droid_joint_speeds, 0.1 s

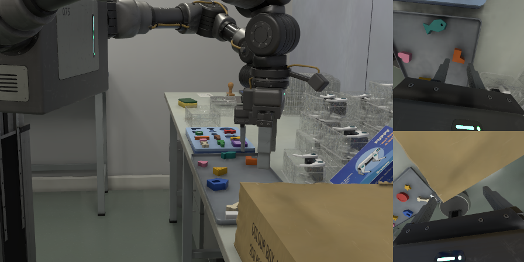R joints 110 22 -114 87 -75 19 154, 582 -206 204, 0 0 -100, 0 -100 0, 110. L joints 93 52 -113 101 -70 -2 58, 488 398 56, 0 -1 -100, 98 18 -1, 42. Torso joints 687. Camera 656 -1138 452, -21 95 -22, 98 22 2

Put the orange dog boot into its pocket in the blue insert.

[0.00, -0.01, 0.00, 0.00, 0.00, 0.00, 0.00, 0.00, -0.10, -0.02, -0.02, -0.07, 0.08, -0.05, -0.05, 0.62, -0.001]
